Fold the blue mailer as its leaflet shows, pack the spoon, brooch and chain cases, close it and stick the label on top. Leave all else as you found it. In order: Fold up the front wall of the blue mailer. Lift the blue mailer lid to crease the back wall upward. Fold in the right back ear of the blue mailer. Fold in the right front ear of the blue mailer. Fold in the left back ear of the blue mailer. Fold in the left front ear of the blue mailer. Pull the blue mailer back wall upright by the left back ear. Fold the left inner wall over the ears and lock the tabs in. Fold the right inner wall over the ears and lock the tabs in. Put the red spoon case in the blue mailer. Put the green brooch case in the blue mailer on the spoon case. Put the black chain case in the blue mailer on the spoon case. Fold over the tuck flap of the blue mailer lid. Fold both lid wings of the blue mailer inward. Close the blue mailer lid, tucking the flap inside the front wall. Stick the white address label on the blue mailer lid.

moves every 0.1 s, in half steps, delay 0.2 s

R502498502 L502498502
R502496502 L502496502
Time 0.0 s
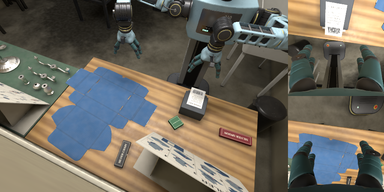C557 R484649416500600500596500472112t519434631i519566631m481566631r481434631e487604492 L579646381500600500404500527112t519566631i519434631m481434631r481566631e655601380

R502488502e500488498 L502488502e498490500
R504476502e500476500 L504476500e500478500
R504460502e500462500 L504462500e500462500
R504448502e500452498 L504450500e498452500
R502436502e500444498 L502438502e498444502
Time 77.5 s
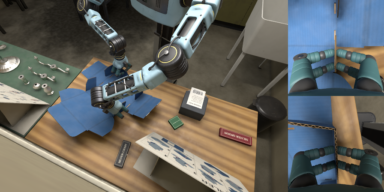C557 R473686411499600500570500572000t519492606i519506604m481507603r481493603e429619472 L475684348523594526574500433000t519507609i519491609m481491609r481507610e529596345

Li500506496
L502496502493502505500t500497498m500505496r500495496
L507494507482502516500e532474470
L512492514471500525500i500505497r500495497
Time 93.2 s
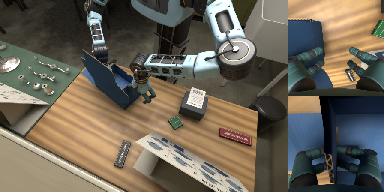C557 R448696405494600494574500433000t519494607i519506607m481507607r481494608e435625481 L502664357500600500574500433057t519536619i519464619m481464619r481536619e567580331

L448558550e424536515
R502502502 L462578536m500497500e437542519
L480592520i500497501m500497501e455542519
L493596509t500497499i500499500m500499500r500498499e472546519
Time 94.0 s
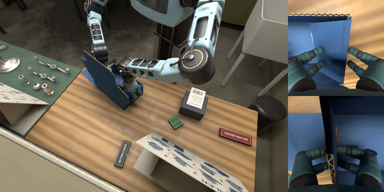C557 R448696405494600494574500433000t519494607i519506607m481507607r481494608e435625481 L488683369500600501574500433053t519534618i519465618m481465618r481535618e546592336

L509528493t500500498i500501498m500501498r500499498
L506522497t500500498i500500498m500500498r500499498
L504516496i500501498m500501498r500499498
L506512497t500498498i500502498m500502498r500498498
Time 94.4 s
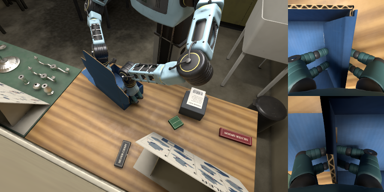C557 R448696405494600494574500433000t519494607i519506607m481507607r481494608e435625481 L489690368500600500574500433035t519527616i519476614m481476614r481524615e546595337

L506510497t500497498i500503498m500503498r500498498
L507508495t500497497i500503498m500502498r500498497
L506504497t500495495i500505495m500505495r500495494
L507502495t500495494i500506494m500506494r500494493
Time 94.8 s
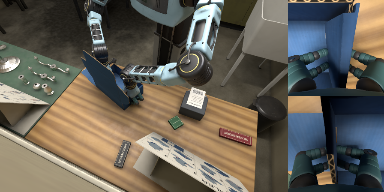C557 R448696405494600494574500433000t519494607i519506607m481507607r481494608e435625481 L490692368500600500574500433032t519525613i519477612m481477612r481523613e547596337

L509502495t500492495i500510494m500510494r500491494
Lr500491495
L508500497i500508496m500509496
L506500497t500495498i500509496r500492495
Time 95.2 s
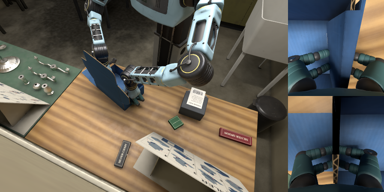C557 R448696405494600494574500433000t519494607i519506607m481507607r481494608e435625481 L490693367500600500574500433022t519520607i519481608m481481607r481519608e547596337

L507502495i500509495m500509495r500491495
L506504497i500509495m500509495
L506508497t500495497i500509495m500509495r500491494
L506512497r500491494
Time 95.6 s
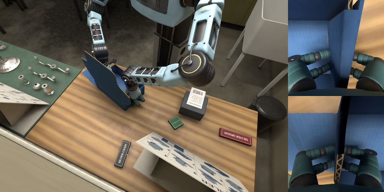C557 R448696405494600494574500433000t519494607i519506607m481507607r481494608e435625481 L491693366500600500574500433019t519518607i519483607m481483607r481518608e548596337

L506518497m500508496
L504522498t500496497i500507496m500507496r500492495
Rt500508494m500486488r500514487 L504526498t500496497r500492496
L504528498t500496497i500507497m500507497r500492496
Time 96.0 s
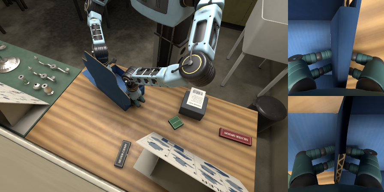C557 R448696405494600494574500433000t519494607i519506607m481507607r481494608e435625481 L492694366500600500574500433013t519515607i519486605m481486605r481515606e549596337

Li500506498m500506498r500493497
L504526498i500505499m500505499
hold
Lr500493498
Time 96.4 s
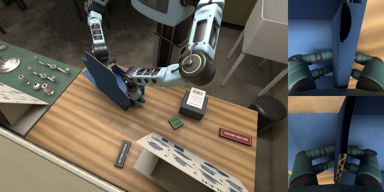C557 R448696405494600494574500433000t519494607i519506607m481507607r481494608e435625481 L492695366499600500574500433011t519515606i519488603m481488603r481514604e548597338

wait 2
L506514499t500494495i500508497m500508497r500490495
L506504499r500489495
L506496499
L504492498m500508497
Lr500491495
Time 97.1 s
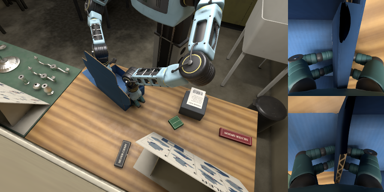C557 R448696405494600494574500433000t519494607i519506607m481507607r481494607e435625481 L492695365500600500574500433009t519514606i519489602m481489603r481514604e549597337

L502496502t500497497i500504498m500504498r500494497
L502504502t500499499i500502499m500502499r500496498
L502510502t500500499i500501499m500501499r500497498
L500514502t500501500i500499500m500500499r500498499
